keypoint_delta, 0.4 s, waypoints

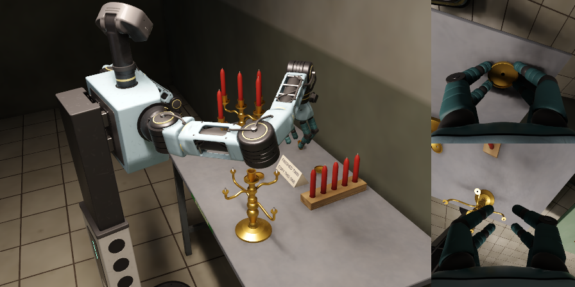R 208 688 1198, 0 100 0, 72 0 -69, 29, tips 19 -22 131, 19 22 131, -19 22 131, -19 -22 131. L -250 1054 1873, 0 100 0, -59 0 81, 33, tips 19 24 131, 19 -25 131, -19 -25 131, -19 25 131. Base. Camera 1828, -3 50 87, 100 7 0

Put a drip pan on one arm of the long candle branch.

R500500500503499498496499504t499500500i500500500m500500500r500499500 L513461476510500486492500512t500488496i500519494m500520493r500480493 B500500500
